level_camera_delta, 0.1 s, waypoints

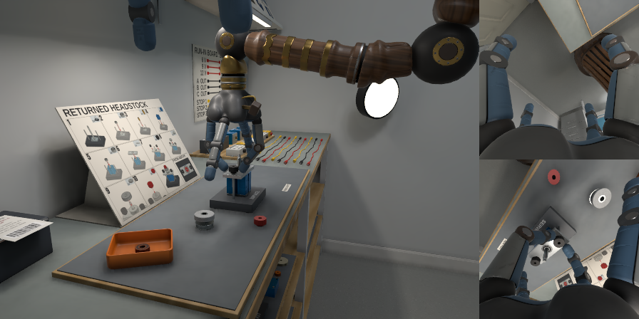R -15 198 788, 0 100 -1, -94 0 34, 27, tips 0 -23 179, 137 0 165, 1 23 178, -135 0 166. L -112 -47 249, 0 100 0, 15 0 99, 195, tips 0 110 179, 110 0 179, 0 -110 179, -110 0 179. Base. Camera 322, 0 23 97, 100 0 0

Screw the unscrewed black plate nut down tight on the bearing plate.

R500501500501474500501t500500500i507500495m500499500r492500493 L500500500500500500500 B500500500
